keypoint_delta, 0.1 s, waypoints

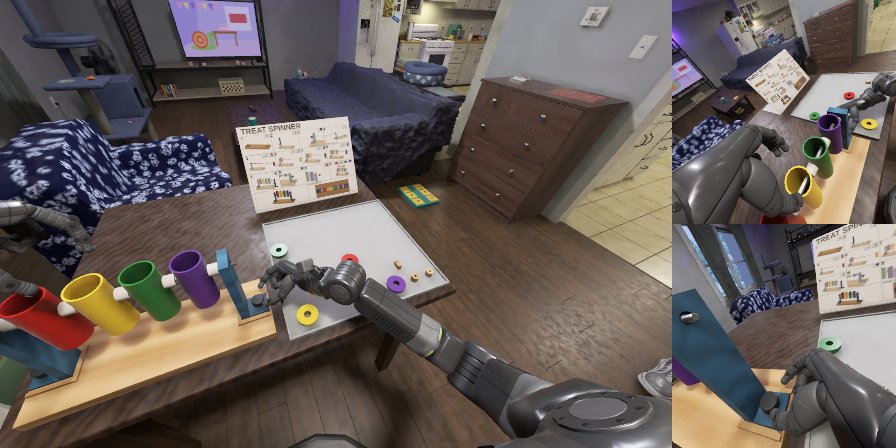R -158 524 327, -75 58 -31, -38 0 93, 23, tips 13 20 124, 15 72 125, 6 43 74, -10 40 66, -22 39 60. L -392 286 218, 24 97 -1, -23 5 -97, 60, tips 15 -9 125, 24 -84 126, 6 -85 126, -10 -40 66, -22 -39 60. Base. Head -21 37. Camera 579, 2 67 75, 100 -3 0

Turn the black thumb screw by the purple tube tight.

R484501488498499503502499495t503503500i500500500m500500499r500500500l501501499 L498500500502501495504500504t500500500i500500500m500500500r500500500l500500500 B500500501 E503500
